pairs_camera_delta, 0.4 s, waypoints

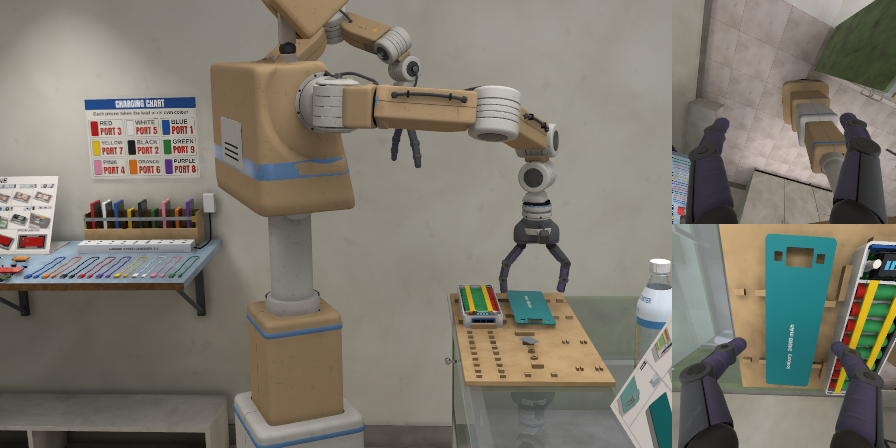R 419 130 1752, 3 98 21, -100 1 8, 101, tips 0 -53 146, 0 65 147. L 184 -171 2203, 3 98 22, 35 19 -92, 126, tips 0 75 146, 0 -74 147. Base. Camera 580, -3 -98 -22

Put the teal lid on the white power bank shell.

R: position x=-11 y=+7 z=+2 rotation rx=+0.0 ry=-0.1 rz=+0.2 grip=-12 thumb thumb_x=+0 thumb_y=-1 thumb_z=+1 index index_x=+0 index_y=-14 index_z=+0 | L: position x=+0 y=+0 z=+0 | base forward=+0 left=+0 turn_left=+0.0
